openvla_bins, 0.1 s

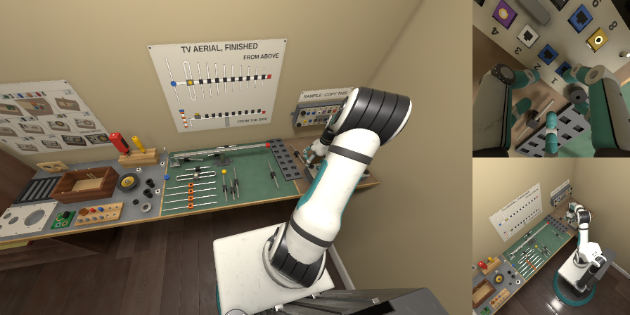R 428 20 882, 0 64 77, -100 -2 2, 68, tips 0 -40 147, 38 -12 147, 26 38 148, -23 32 146, -38 -12 146. Base. Camera 758, 0 -64 -77

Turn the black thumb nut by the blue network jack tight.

134 127 128 128 128 128 83 128 128 128 128 128 128 128 127 128 128 128 128 128 128 128 128 128 128
